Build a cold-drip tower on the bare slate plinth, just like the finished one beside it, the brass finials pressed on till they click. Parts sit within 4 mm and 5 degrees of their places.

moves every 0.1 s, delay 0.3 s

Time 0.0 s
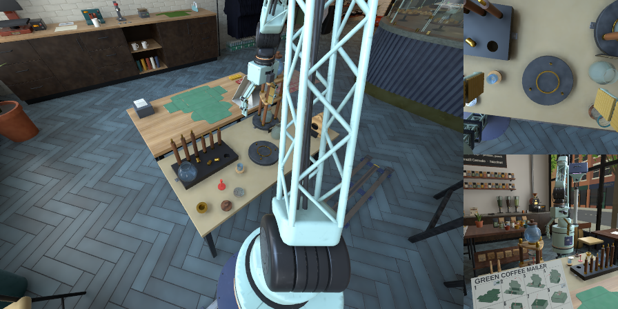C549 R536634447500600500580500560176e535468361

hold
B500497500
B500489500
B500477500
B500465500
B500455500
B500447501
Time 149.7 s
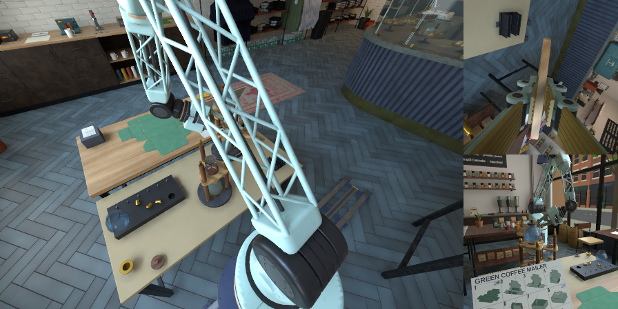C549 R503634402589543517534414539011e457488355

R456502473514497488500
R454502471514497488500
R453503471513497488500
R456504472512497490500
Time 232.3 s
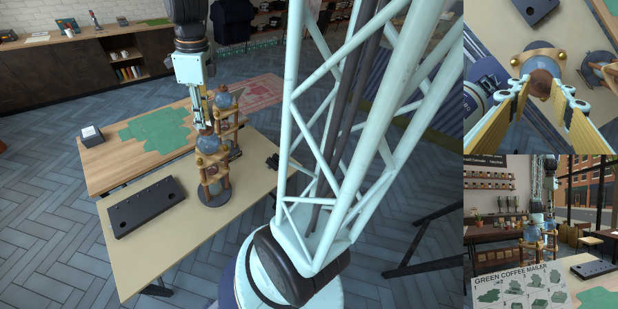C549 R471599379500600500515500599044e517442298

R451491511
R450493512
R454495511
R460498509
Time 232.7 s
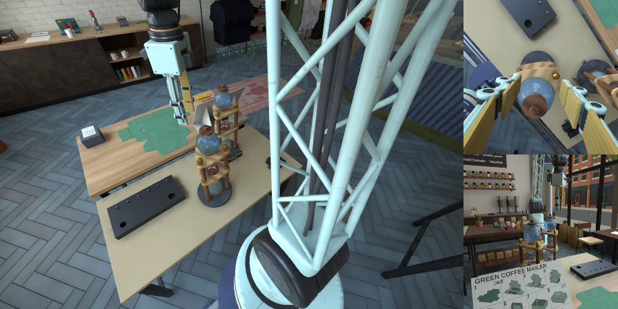C549 R452594383501600500515500599070e509444304

R471503507
R481506504
R492505502
R498502501
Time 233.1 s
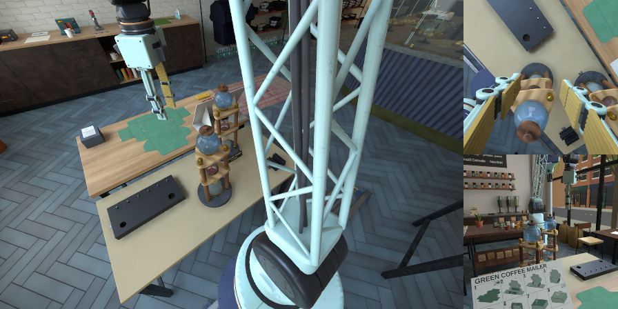C549 R436593387502600499515500599070e500448310

hold
hold
hold
hold
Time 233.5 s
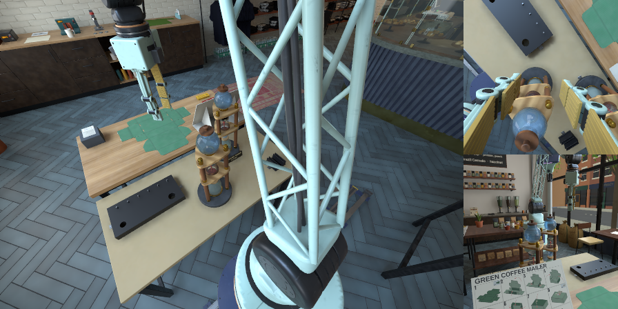C549 R433594388500600499515500599070e498448311

hold
hold
hold
hold
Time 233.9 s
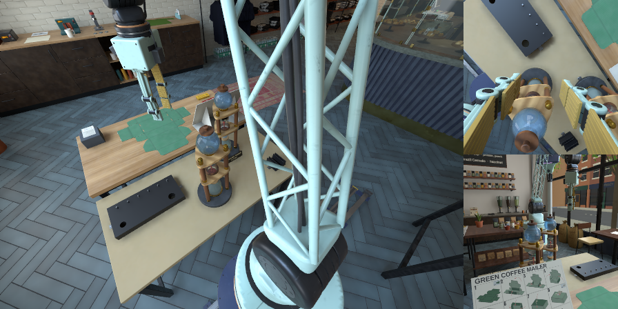C549 R433594388500600500515500599070e499448311

hold
hold
hold
hold
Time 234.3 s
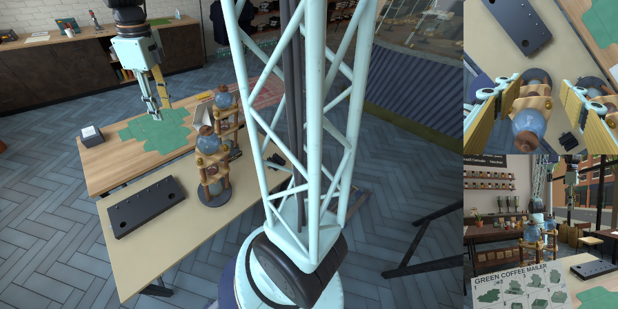C549 R433594388500600500515500599070e499448311

hold
hold
hold
hold
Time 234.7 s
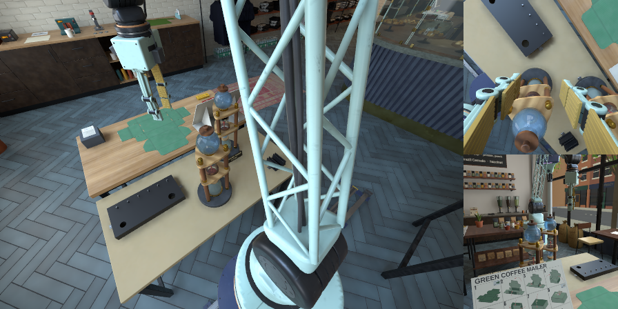C549 R433594388500600500515500599070e499448311

done
